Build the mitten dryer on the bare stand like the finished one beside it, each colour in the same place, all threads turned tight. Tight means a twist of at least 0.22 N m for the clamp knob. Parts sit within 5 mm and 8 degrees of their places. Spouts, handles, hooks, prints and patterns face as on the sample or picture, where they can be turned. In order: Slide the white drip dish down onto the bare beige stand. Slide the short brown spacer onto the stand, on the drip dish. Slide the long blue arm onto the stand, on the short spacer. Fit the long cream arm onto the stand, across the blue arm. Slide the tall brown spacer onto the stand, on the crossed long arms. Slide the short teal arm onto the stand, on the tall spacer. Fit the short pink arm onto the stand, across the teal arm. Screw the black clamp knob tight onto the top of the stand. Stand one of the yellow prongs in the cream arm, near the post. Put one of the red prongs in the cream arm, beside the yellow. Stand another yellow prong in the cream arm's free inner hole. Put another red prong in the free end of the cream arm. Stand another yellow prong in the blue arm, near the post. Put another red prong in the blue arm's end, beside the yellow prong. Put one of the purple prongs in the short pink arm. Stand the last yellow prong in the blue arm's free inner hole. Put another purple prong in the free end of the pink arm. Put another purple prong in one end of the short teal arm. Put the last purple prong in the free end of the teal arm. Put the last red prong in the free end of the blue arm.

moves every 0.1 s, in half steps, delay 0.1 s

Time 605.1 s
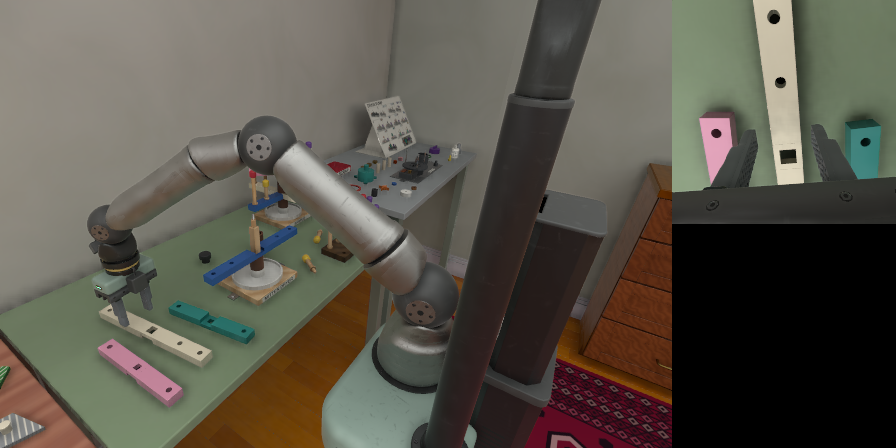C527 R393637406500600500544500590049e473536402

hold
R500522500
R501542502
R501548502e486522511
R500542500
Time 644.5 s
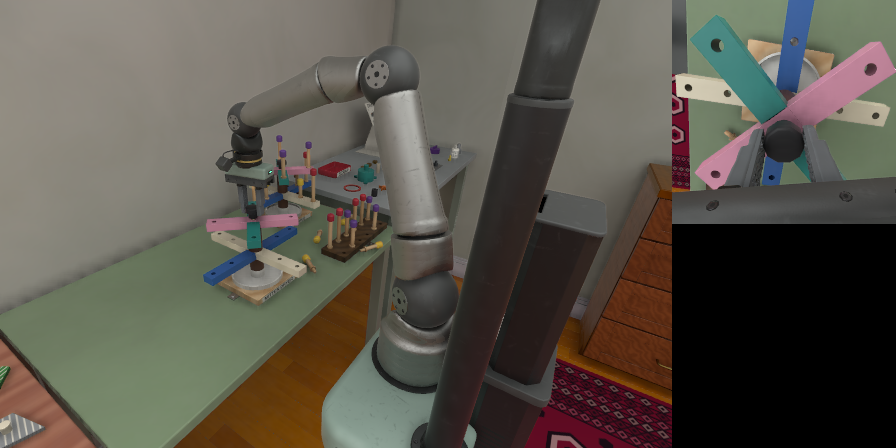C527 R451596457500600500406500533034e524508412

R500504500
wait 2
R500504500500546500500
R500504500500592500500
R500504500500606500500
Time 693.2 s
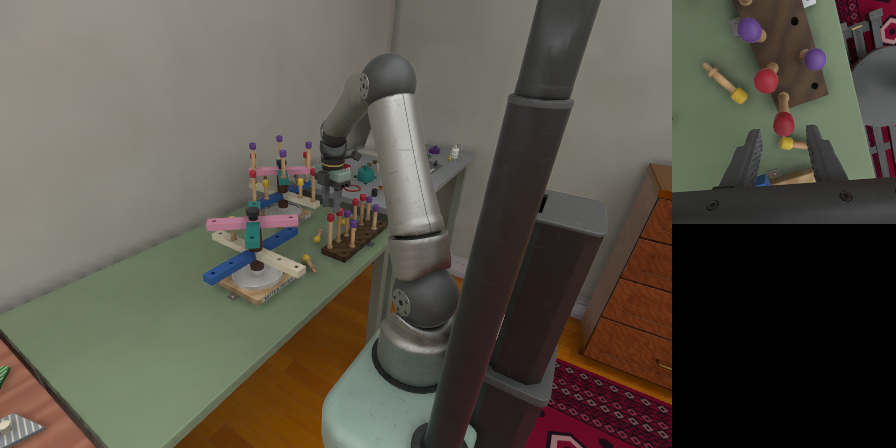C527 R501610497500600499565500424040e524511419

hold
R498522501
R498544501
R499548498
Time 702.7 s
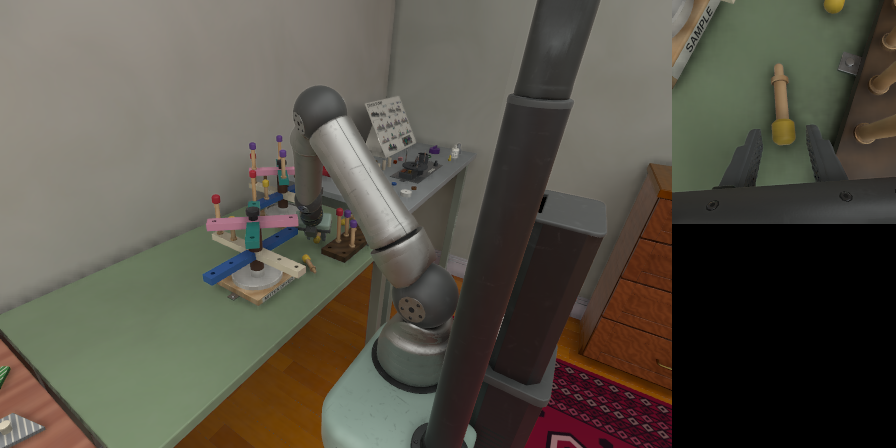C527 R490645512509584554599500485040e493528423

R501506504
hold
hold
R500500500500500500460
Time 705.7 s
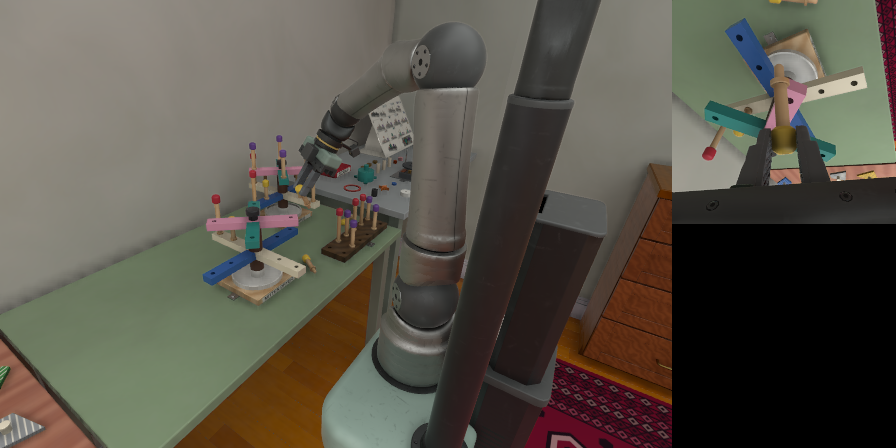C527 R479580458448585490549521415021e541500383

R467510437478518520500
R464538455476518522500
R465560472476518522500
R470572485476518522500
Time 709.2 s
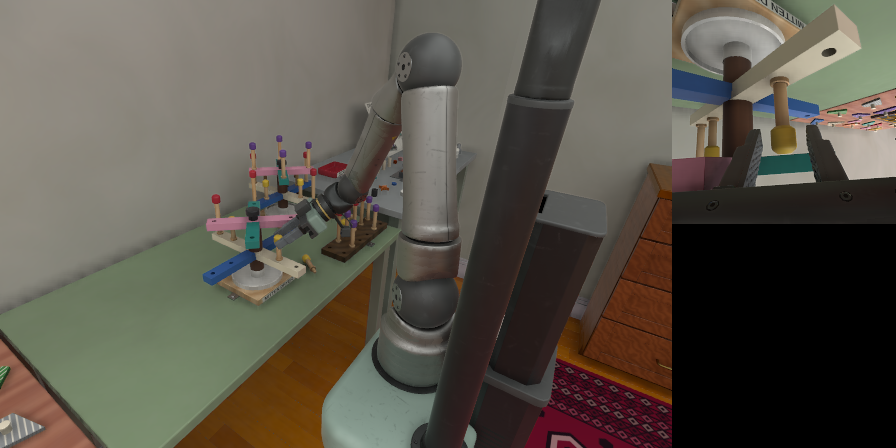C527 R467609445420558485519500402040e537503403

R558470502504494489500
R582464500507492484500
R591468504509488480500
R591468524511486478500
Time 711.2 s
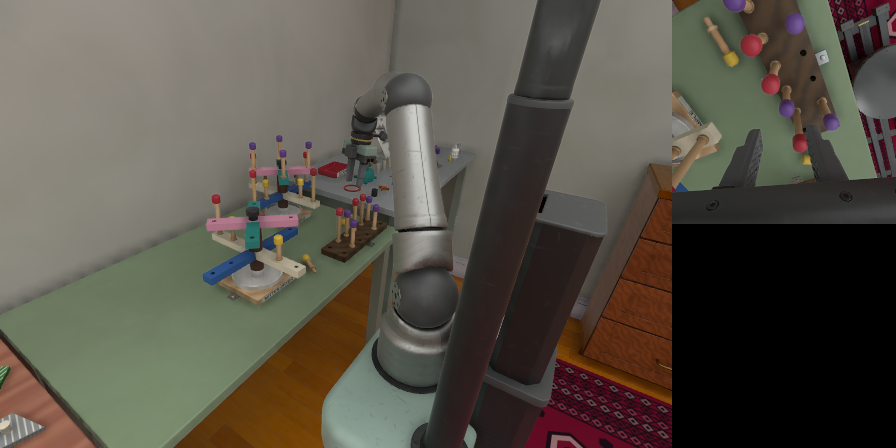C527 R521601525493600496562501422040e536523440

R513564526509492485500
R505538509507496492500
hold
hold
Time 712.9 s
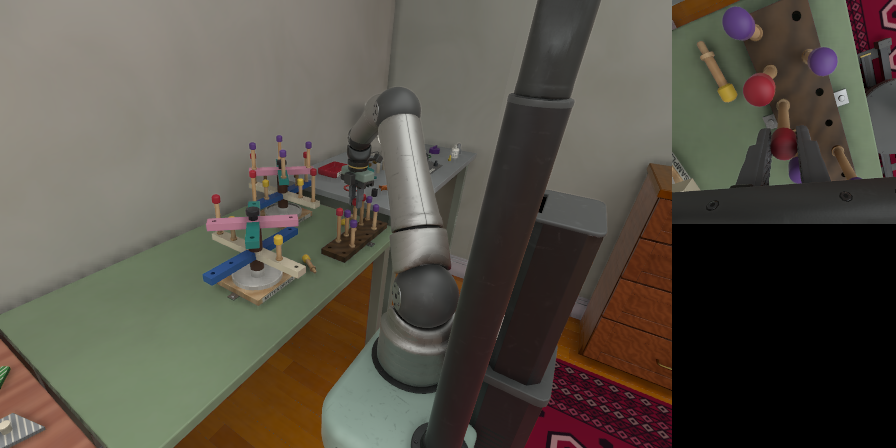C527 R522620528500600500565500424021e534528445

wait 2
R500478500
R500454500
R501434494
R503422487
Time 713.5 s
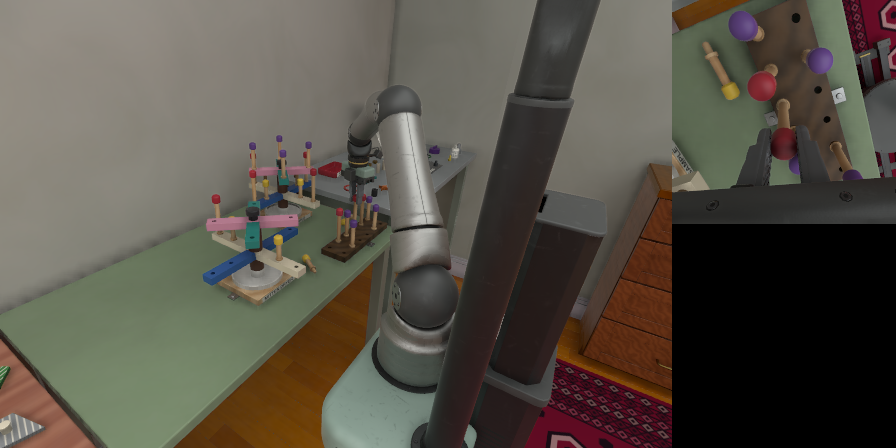C527 R522613528500600500565500424021e534525442

R504408473
R503406456
R497420436
R487436420
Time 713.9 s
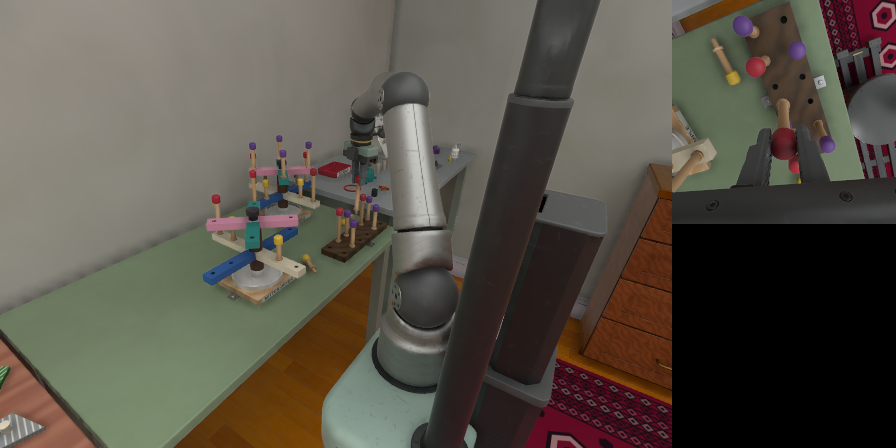C527 R523594520500600500565500424021e535515430

R473456409
R463472404
R456486404
R451494404
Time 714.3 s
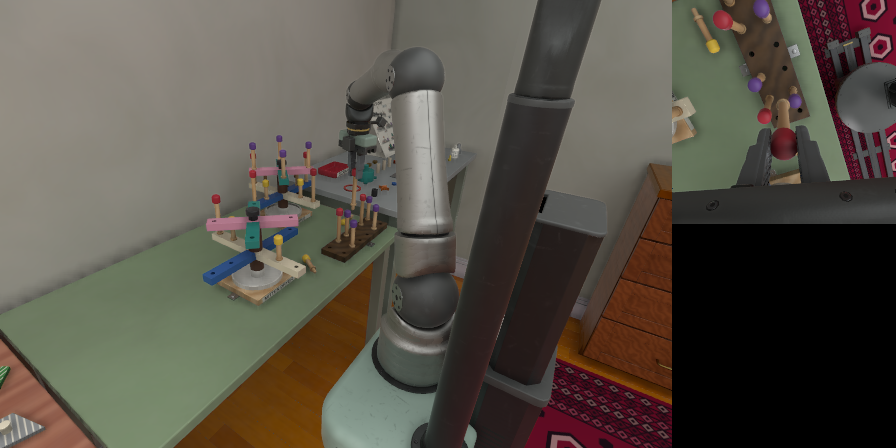C527 R518585502500600500565500424021e535507415

R447498406
R446500407497500500500
R446502407
R443504407
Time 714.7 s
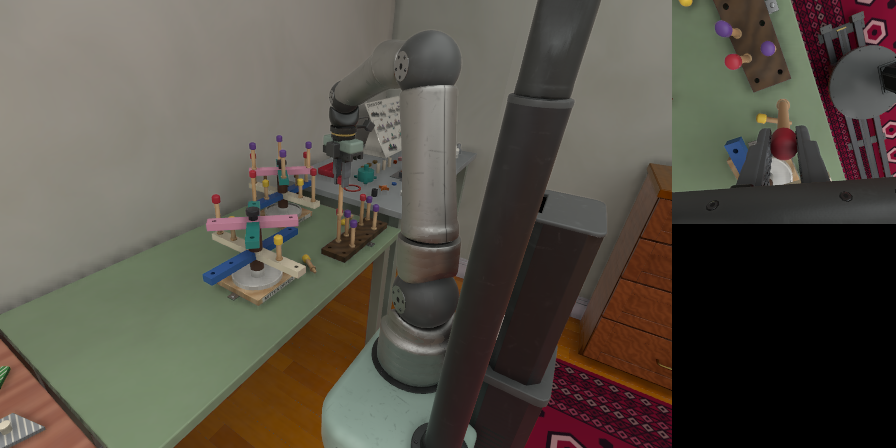C527 R504585478500600500565500424021e537501396

R443502407
R443502407
R446504407
R446506410
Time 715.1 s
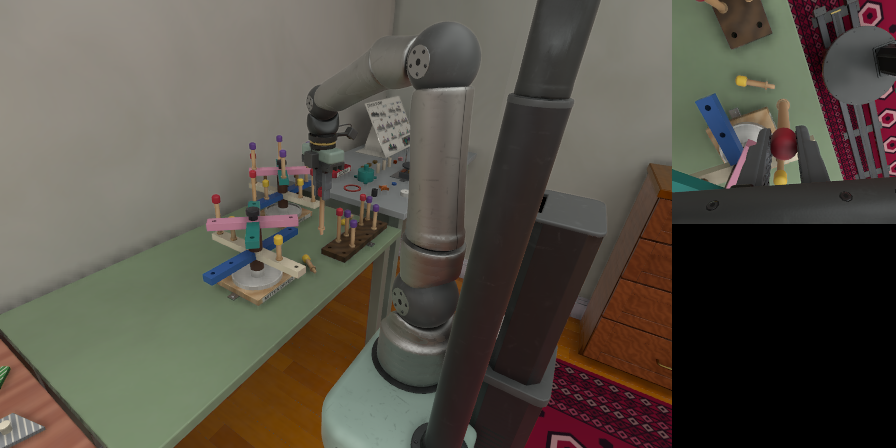C527 R492585457500600500565499424021e539500384

R448510413
R454516421
R470526447
R484532474
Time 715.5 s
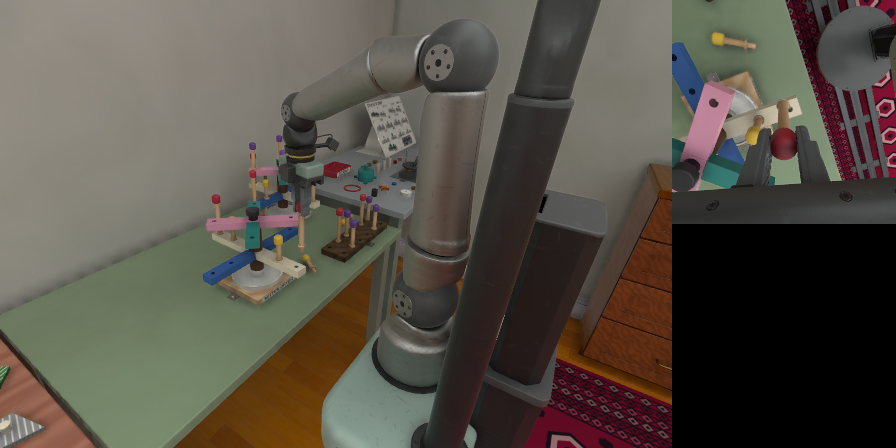C527 R481588439500600500565499424021e541500379

R494522492
R499506498
hold
hold
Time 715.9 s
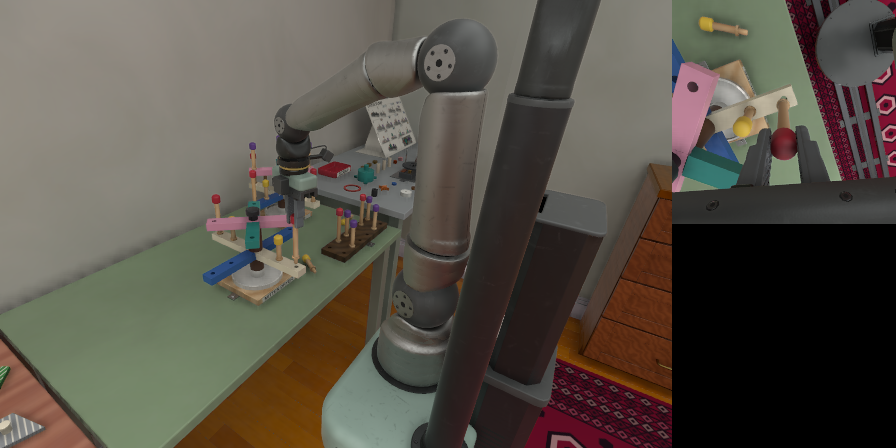C527 R480592437500600499565499424021e540500380

R500504500
R502510499
R502514499
R500516500
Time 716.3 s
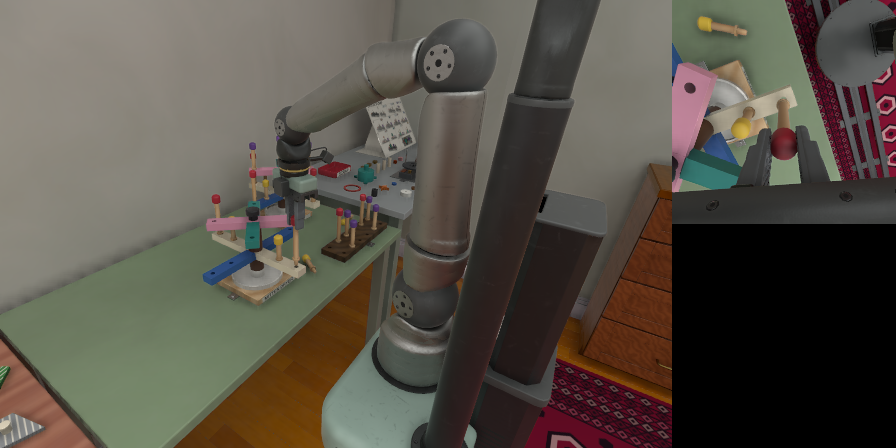C527 R480594437500600499565499424021e540500380

R500520500
R500522500
R500522500
R500524500
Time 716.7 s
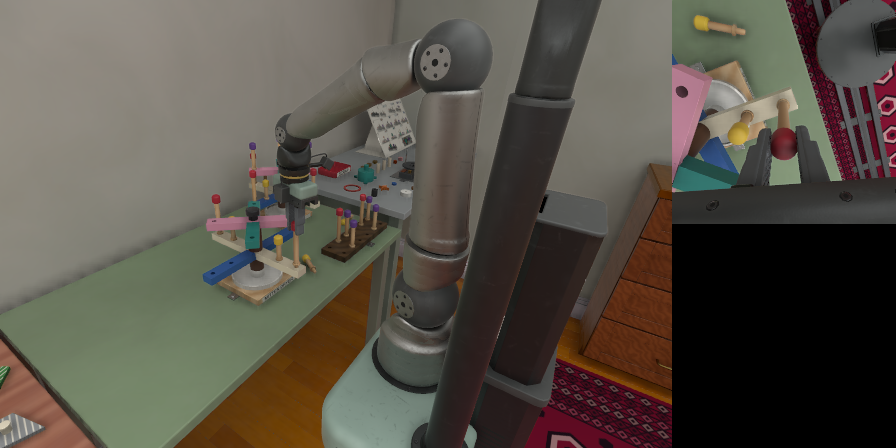C527 R480598437500600499565499424021e539500381

hold
hold
R500504500
R500500500
R500498500
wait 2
R500498500500500500519
hold
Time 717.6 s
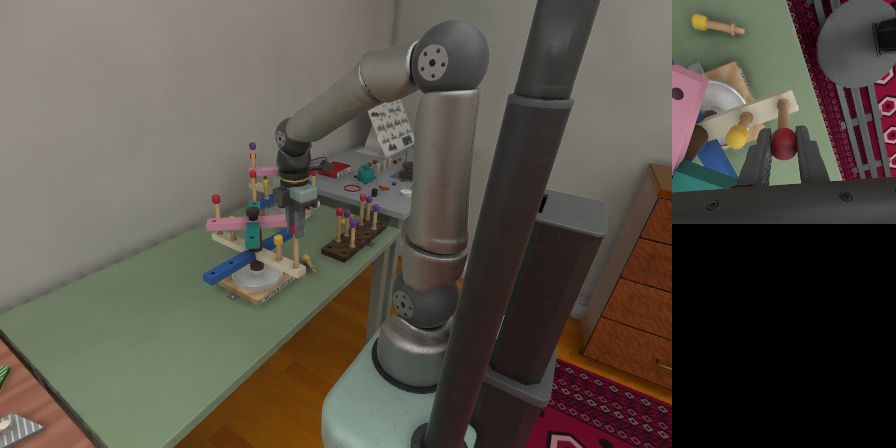C527 R480599437500600499565499424021e539500382

hold
hold
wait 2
R504474505502498499500
R510448512505496496500
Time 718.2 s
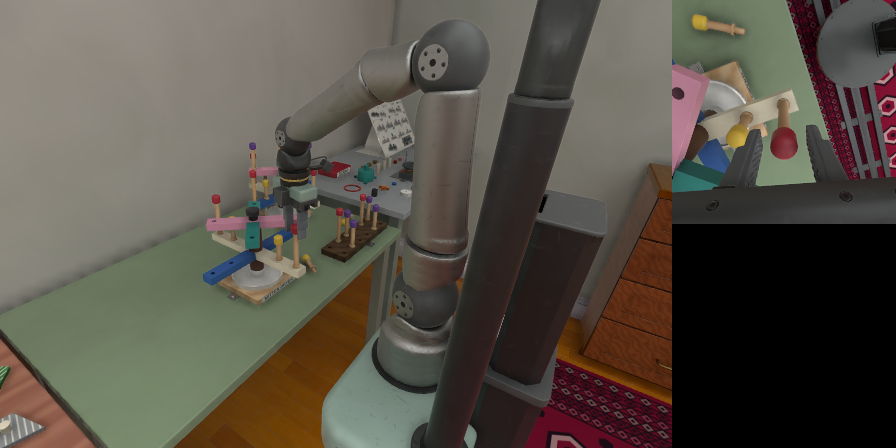C527 R480598437500600499566499425040e539500381

R527446537506492495500
R544460564507490492500
R553480585510490490500
R554498595511490491500
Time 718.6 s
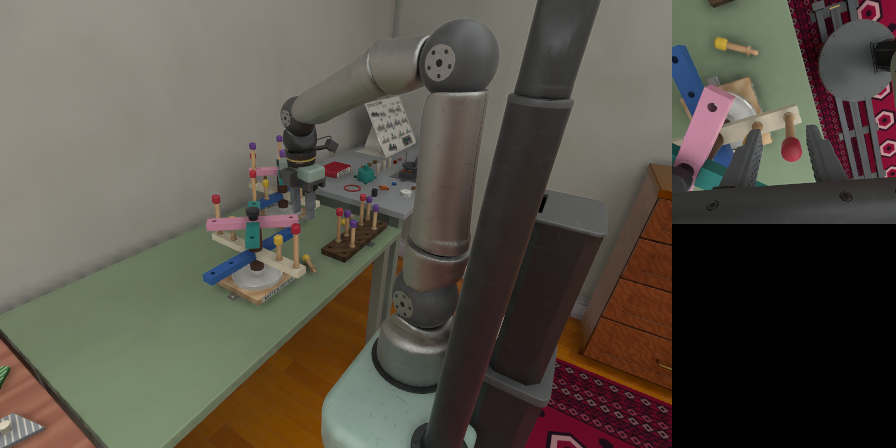C527 R487588448505600505570500429040e540500381

R552510599511490491500
R549518599511488491500
R545524600511488491500
R543530601514490492500
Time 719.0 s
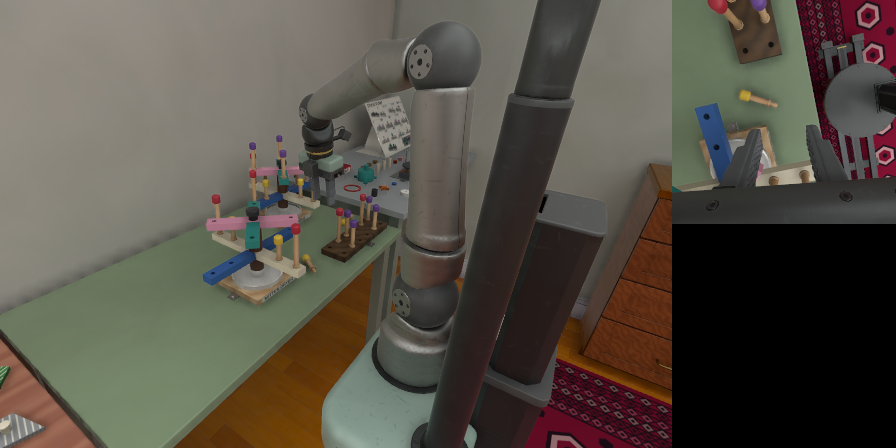C527 R498589467510599512575500434040e538500388

R539534599514490492500e486514563
R535536600511488491500
R533540602511488491500
R529542597514488492500
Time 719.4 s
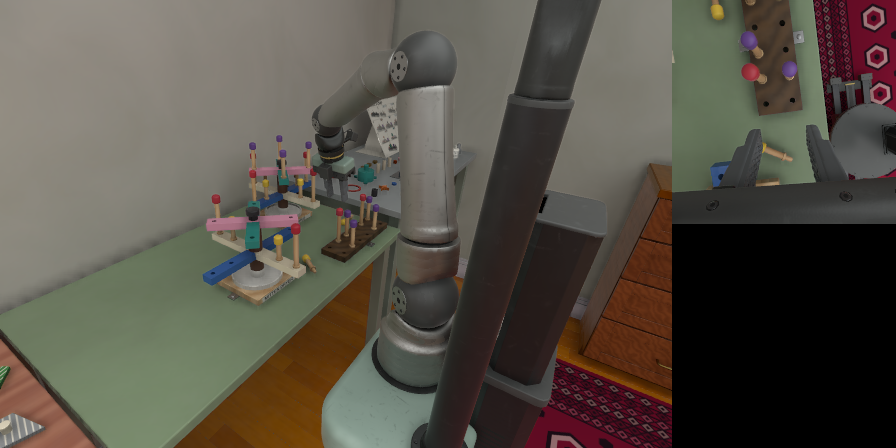C527 R508598492516596522581500442040e533505407

R527546597514490492500
R525550598512490493500
R519554597509492495500
R516556593506494498500
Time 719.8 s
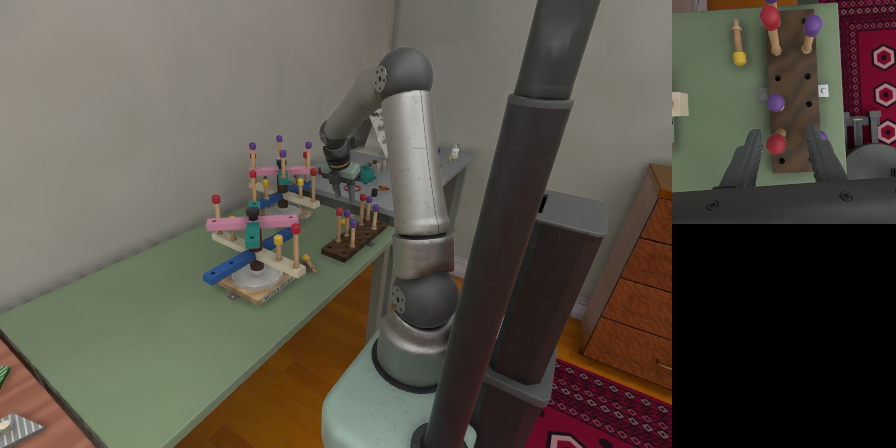C527 R514608514519593532586500448040e529512423

R509562591503496497500e491554582
R504566587
R493574580
R484578569
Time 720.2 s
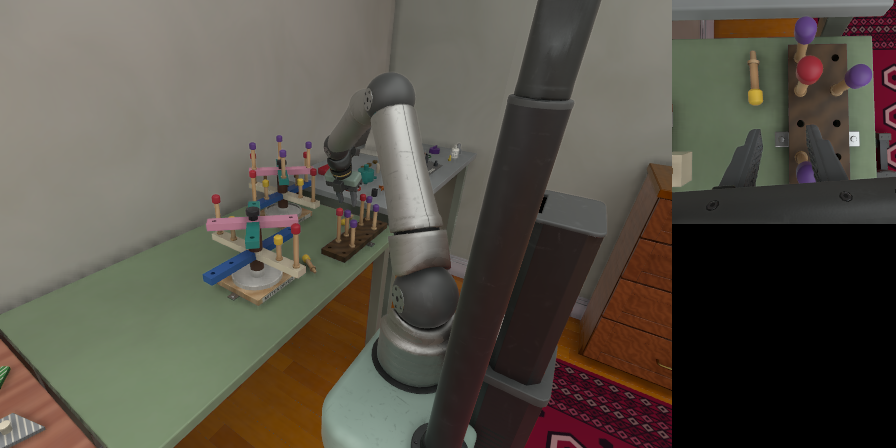C527 R516622534520592533587499450040e526526441

R481574549
R480564529
R484536513
hold
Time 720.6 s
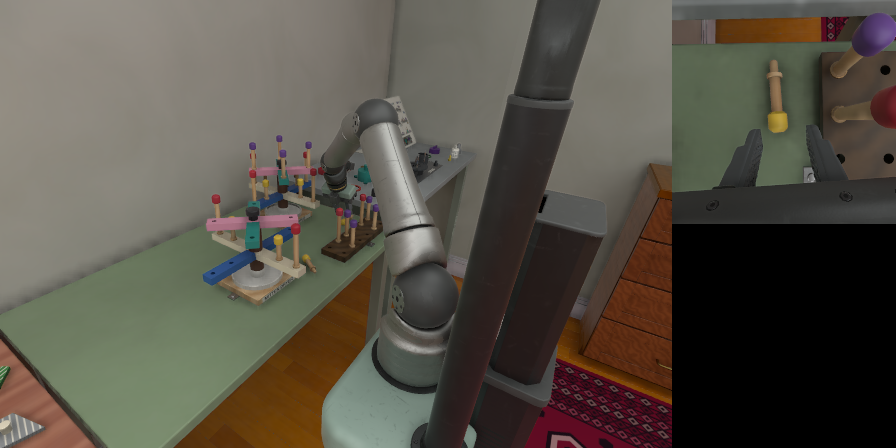C527 R513637543520592533587499450040e523536450

hold
R499502498
R500506500
R503520507
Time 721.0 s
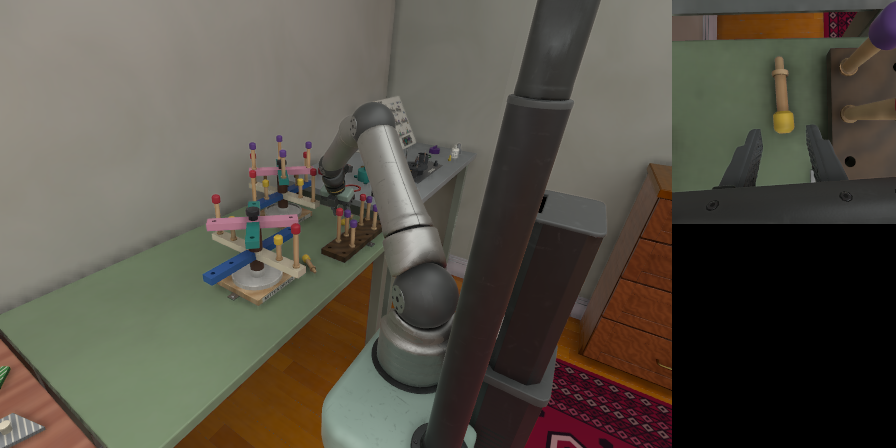C527 R512638544520592534587499450040e522536450

R507536515500502500500
R510544515
R508538514501500502500
R505522509
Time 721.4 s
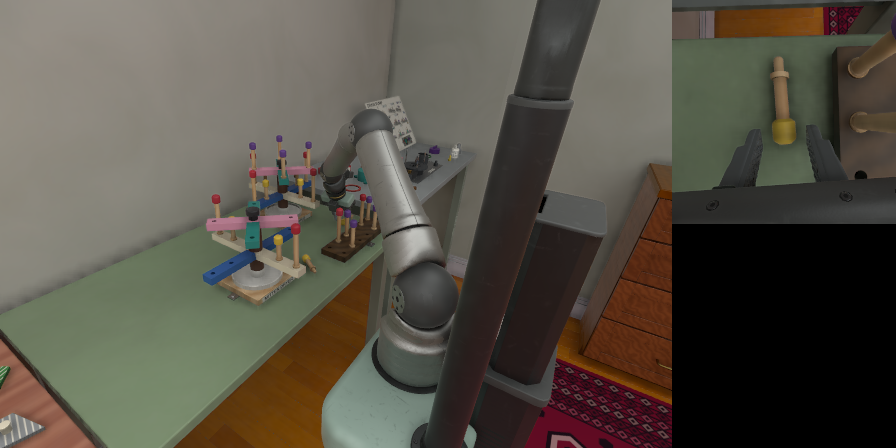C527 R514645546520592534586499450040e522542454

hold
R500500500
hold
R500500500500500500460
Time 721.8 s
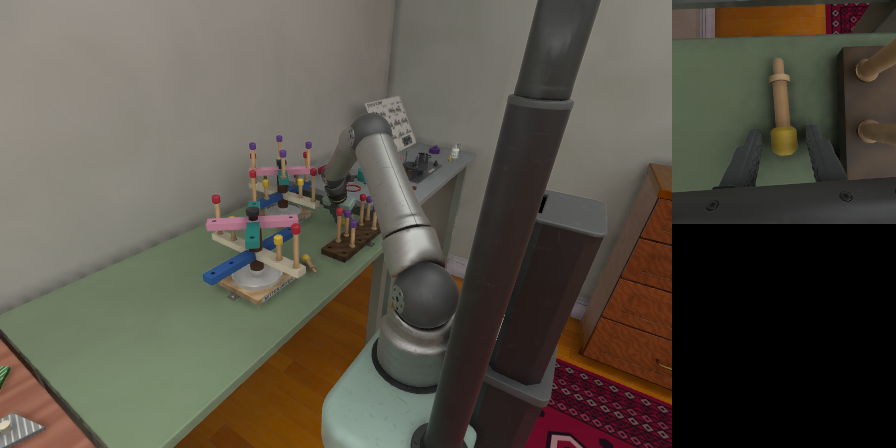C527 R514647547520592534586500450040e522543455

hold
hold
hold
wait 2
R496478488493502503500
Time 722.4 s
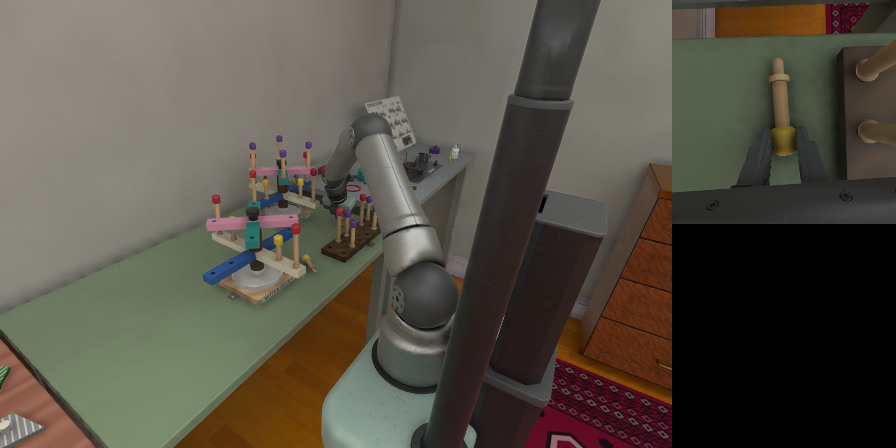C527 R514647547520592534586500450021e522543455

R493454475485502510500
R488442456477500516500e548466487
R478444441471500518500e550466485
R473446435468502518500
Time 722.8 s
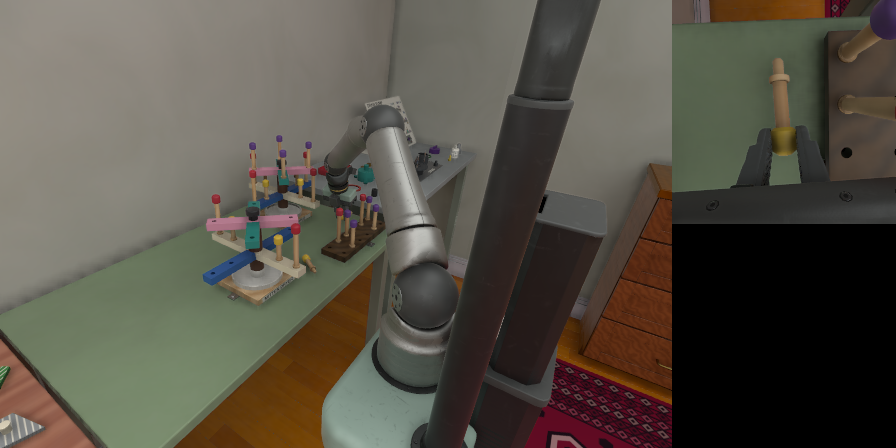C527 R511636538510598519586501449021e531536452

R469446433467502519500
R467446434468500521500
R466444435468500521500
R463444435468502521500
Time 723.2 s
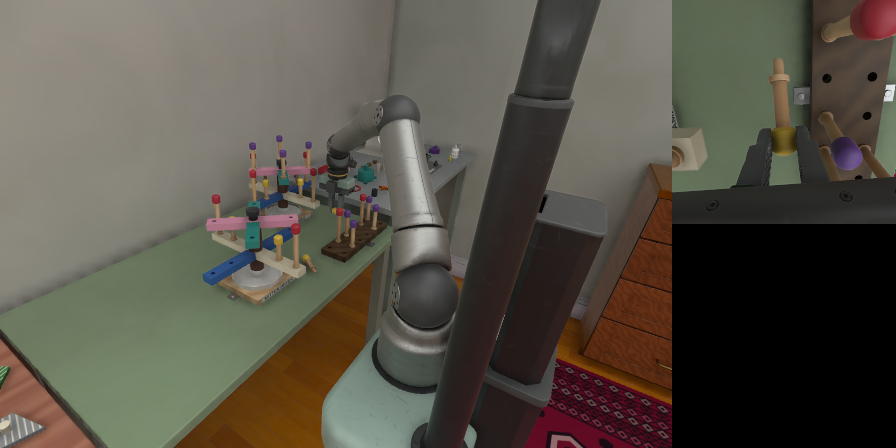C527 R504624523495600495586501448021e536531448

R460446435468502518500
R457446437468500518500
R455444438468500521500
R455446438468502521500
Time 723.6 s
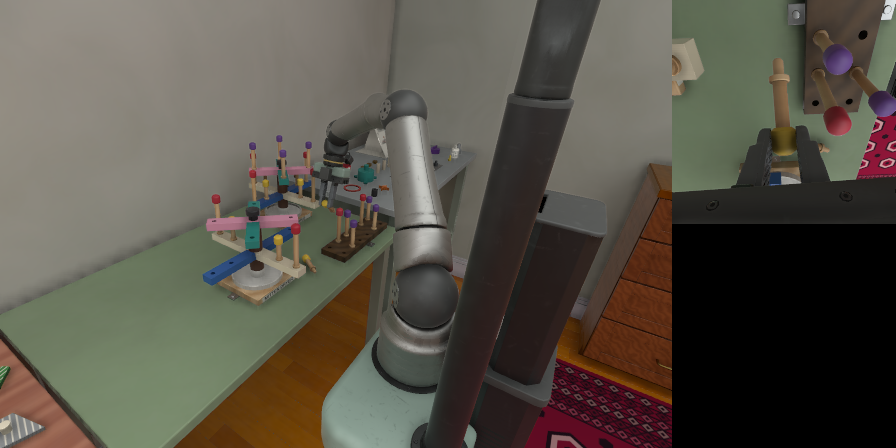C527 R494611509481594472585502447021e539528446

R451448439467502519500e513502503
R448450439467502519500
R448452439468502521500
R445454439469500520500
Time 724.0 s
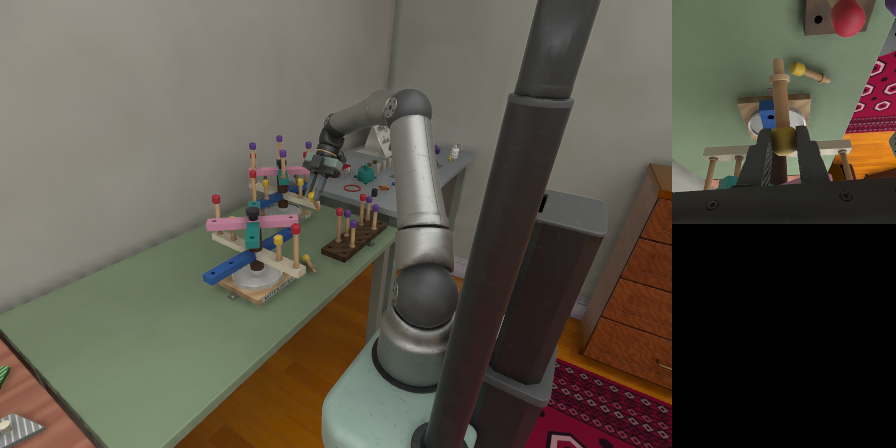C527 R483600495467581451584501446021e540528446

R443460438469500520500
R440472438468502521500
R440484438468502521500
R444504440468500518500
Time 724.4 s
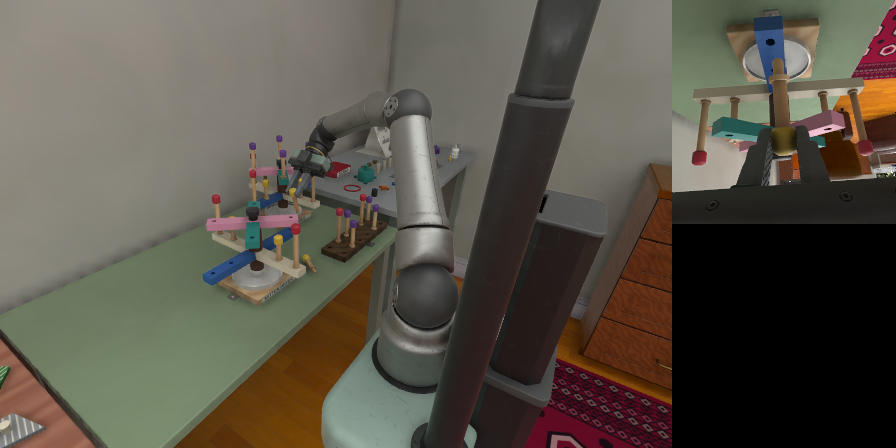C527 R470593481456561434583501445021e540529447

R449524446471500518500e504528525
R467540465479502515500
R486546483486502508500
R494530492
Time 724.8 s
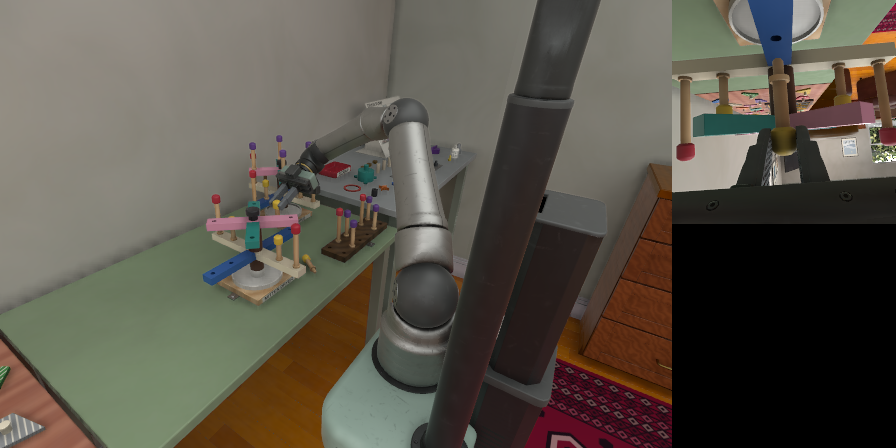C527 R462599473450545426583500444021e541534451

hold
hold
R501500502500500500500
hold
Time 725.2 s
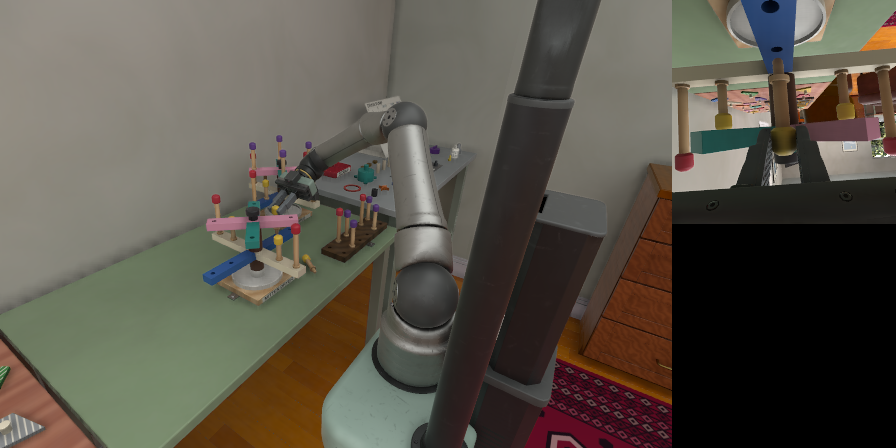C527 R462602473450543425583500444021e540536453

R500504500
R499510498
R500514500
R500516500
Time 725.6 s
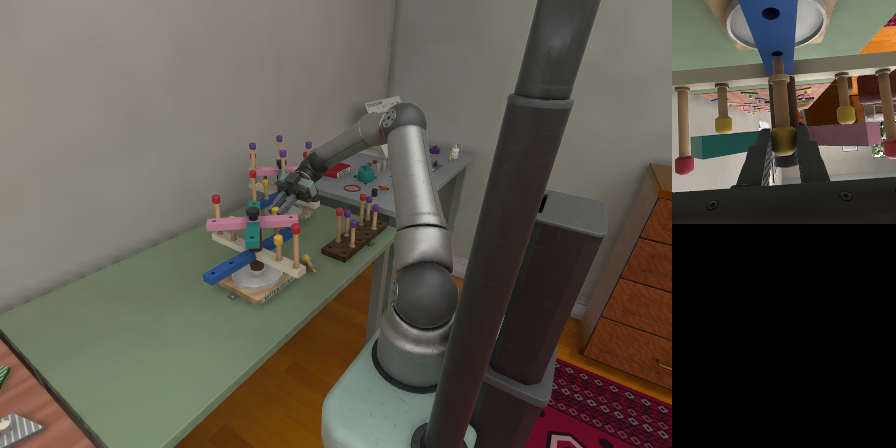C527 R462604473450543425583500444021e540537453

R500520500
R500522500
R500524500
R500524500
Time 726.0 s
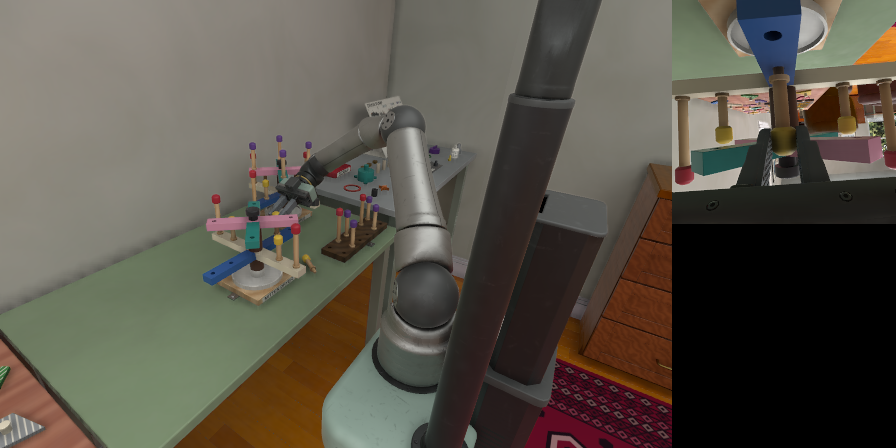C527 R462607473450542425583500444021e540539455

R500518500
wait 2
R500506500
R500502500
R500500500
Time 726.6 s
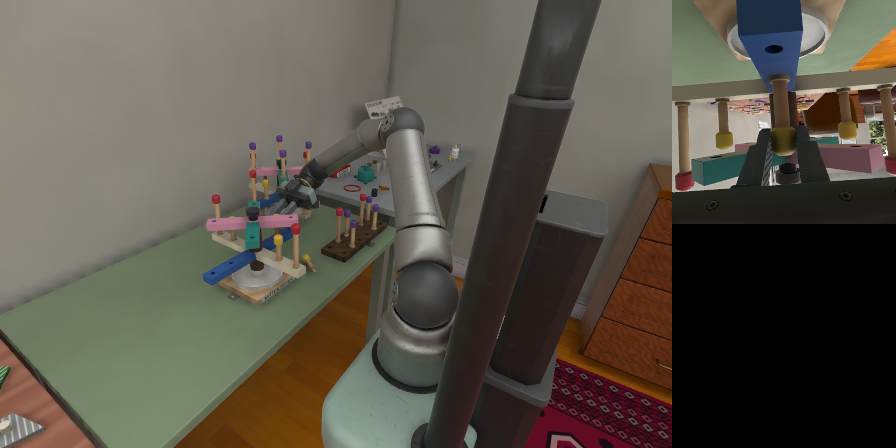C527 R462608473450542425583500444021e540539455

hold
hold
R500500500500500500519
hold
hold
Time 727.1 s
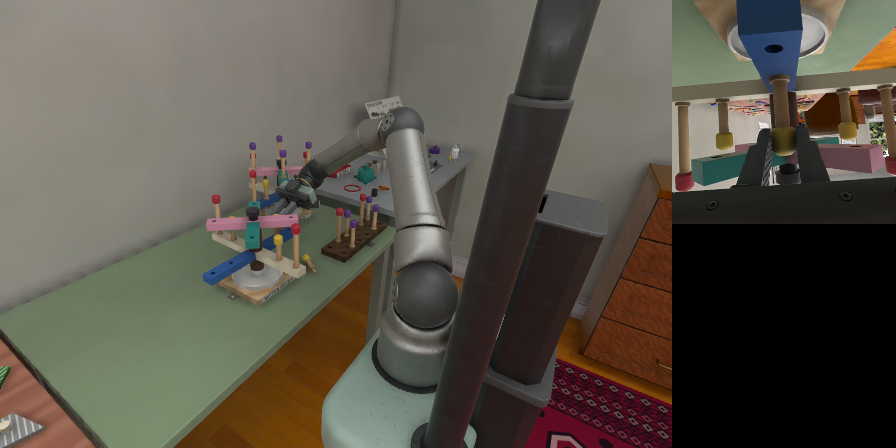C527 R462608473450543425583500444039e540539455

hold
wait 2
R516490523505500496500
R535478549512500493500
R552476564520500486500
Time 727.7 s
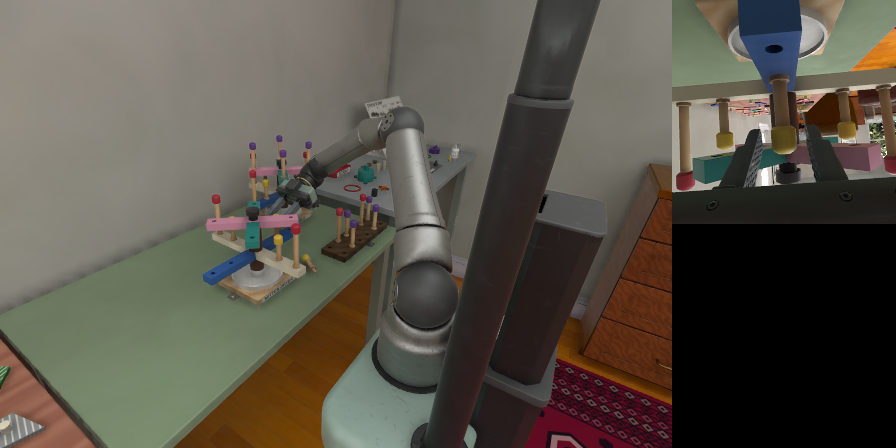C527 R464607477451546426583500444040e540538454

R561478572526500481500
R567482574531500480500
R573486572531500480500e510488490
R575488571529500479500e509492492
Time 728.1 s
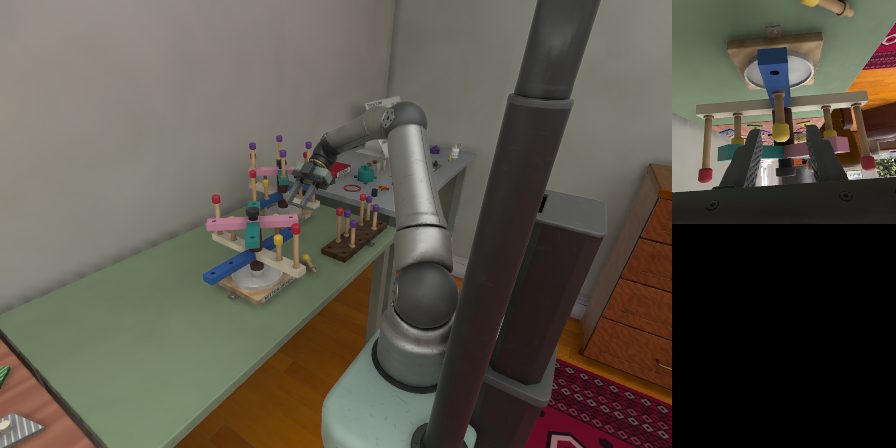C527 R478602492458566438583500444040e541535452

R576490572529500479500e506492495
R576490572531500480500
R579492572531500480500
R578494571529500479500
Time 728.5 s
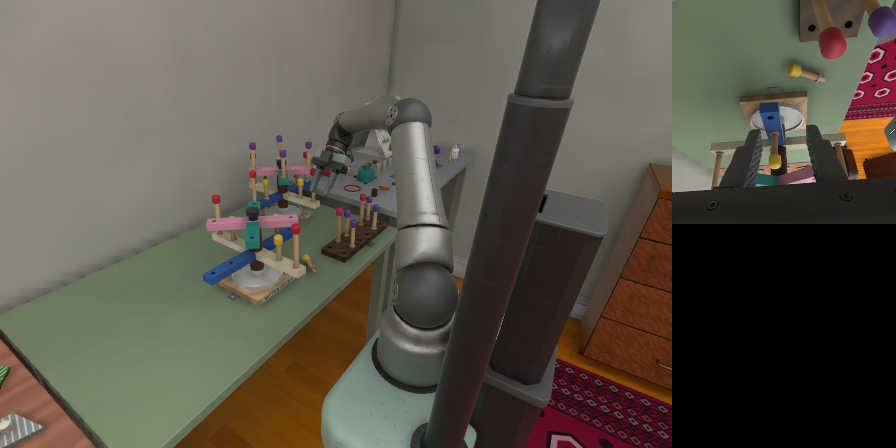C527 R496600509469584455583501444040e543533451

R576496572529500479500
R578502571529500479500
R578508571529500479500
R578520571532500479500
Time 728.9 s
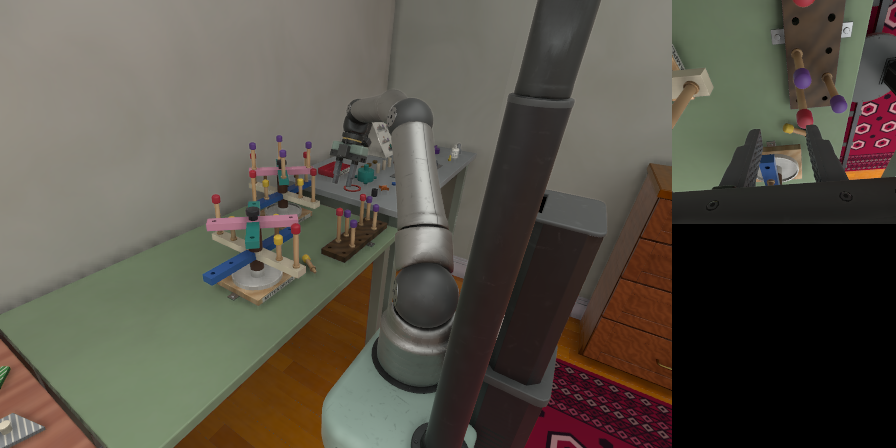C527 R514599525484596476583500444040e543534451

R573532565531498480500
R556544547525498483500e509500498
R535550531521500485500e506496495
R516534513
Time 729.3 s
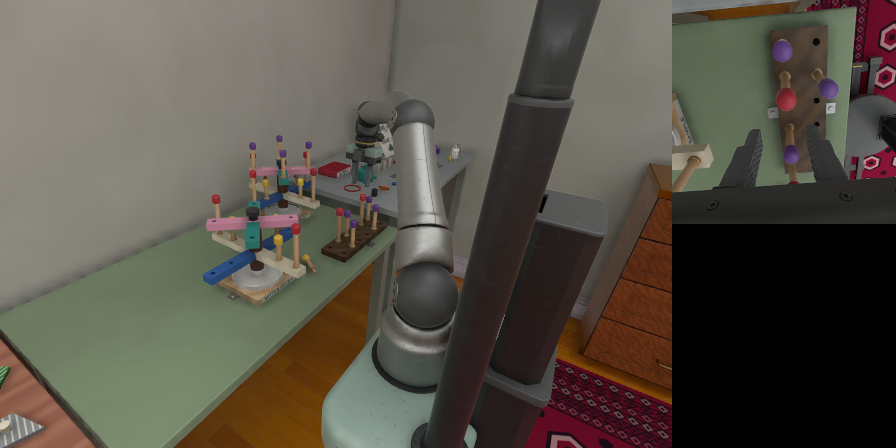C527 R528607537498600496583500444040e545534451

R504510502
R500502500502500499500
hold
hold
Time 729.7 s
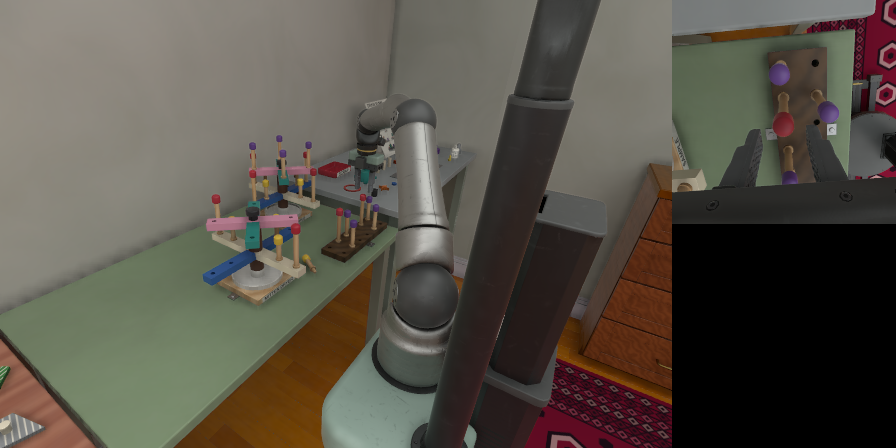C527 R529610538500600500583500444040e545534451

R500522500
R500542500
R500550500
R500542500
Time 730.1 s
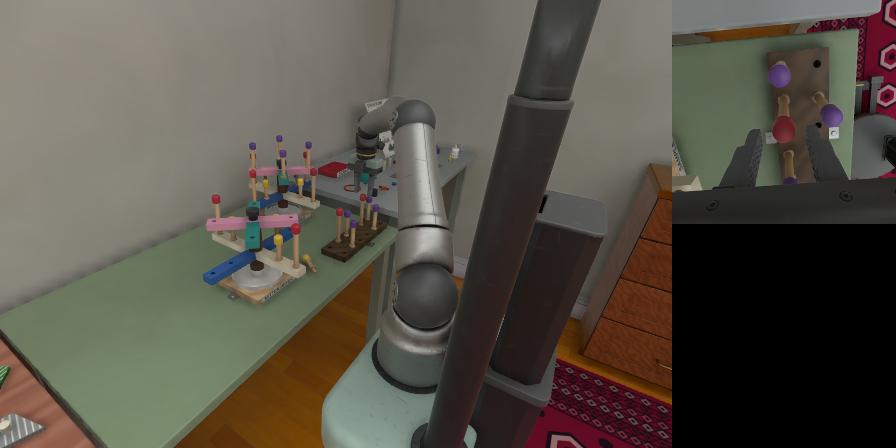C527 R529616538500600500583500444040e545535452

R500524500
R499508498
hold
hold
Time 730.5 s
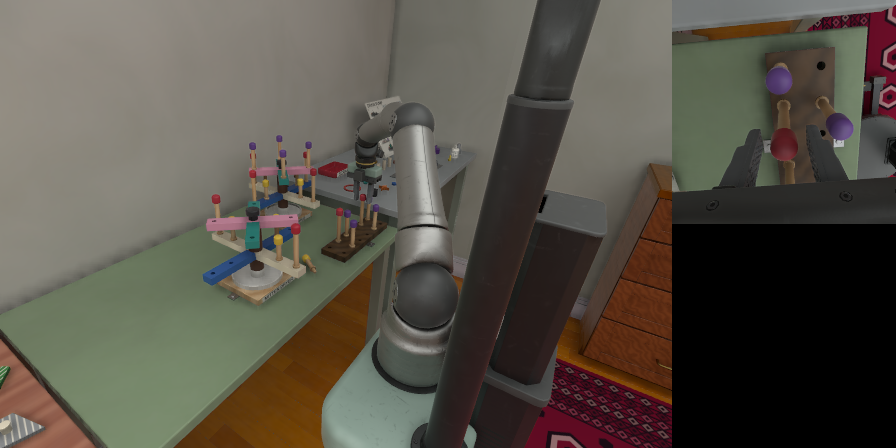C527 R529620538500600500583500444040e544536453

R501500502501500502460
hold
R500500500
hold
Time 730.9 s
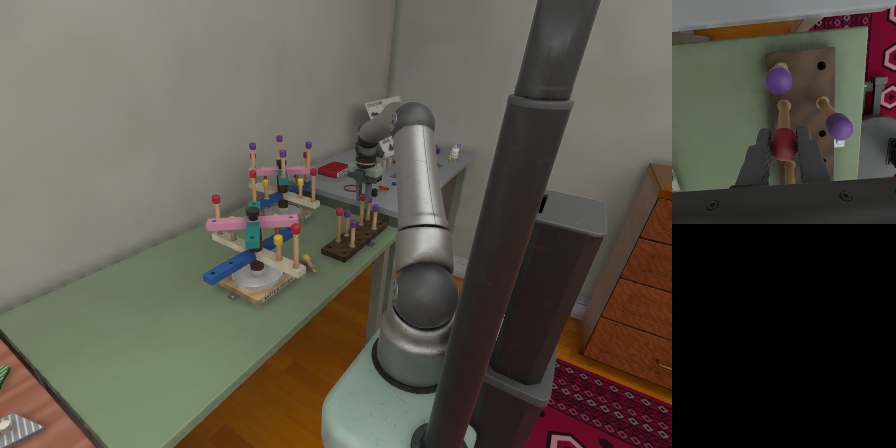C527 R529620538500600500583500444021e545536453

hold
hold
R500478500
R499458498
R492456496
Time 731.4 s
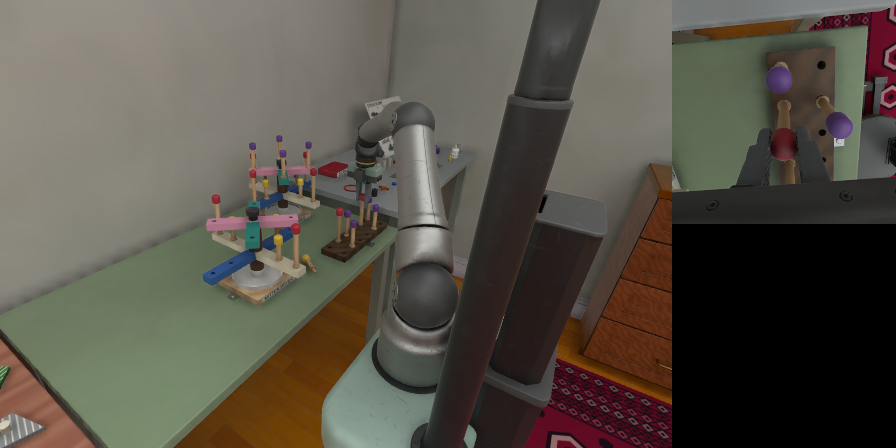C527 R529617538500600501583501444021e545534452

R482462491
R460460476
R436458462
R421460450
